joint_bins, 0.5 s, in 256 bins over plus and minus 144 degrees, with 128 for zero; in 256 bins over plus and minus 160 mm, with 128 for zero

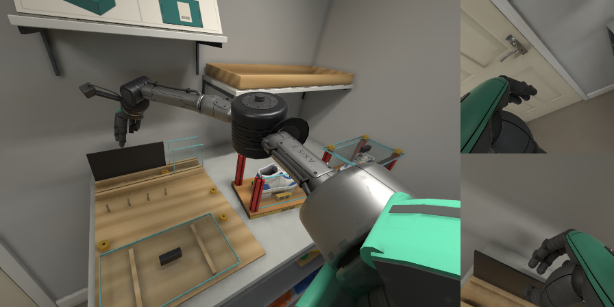R joints 104 24 -101 47 88 -50 42, 758 -180 174, 6 23 -97, 98 -19 2, 22, tips 15 28 125, 24 66 125, 6 65 125, -10 40 66, -21 39 60. L joints 90 67 -38 116 79 -106 40, 445 286 370, 0 1 -100, -100 0 0, 96, tips 15 12 123, 21 -106 124, 4 -106 125, -13 -107 122, -28 -104 102. Torso joints 238. Base. Head -42 26. Camera 129 -61 492, 61 -60 -52, -66 -75 9

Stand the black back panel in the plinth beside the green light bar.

127 126 129 125 128 128 127 58 128 128 128 128 128 128 128 128 128 128 128 128 128 128 128 128 128 128 128 128 128 128 255 128 128 128 128 128 128 128 128 128 128 128 128 128 128 128 128 128 128 128 128 128
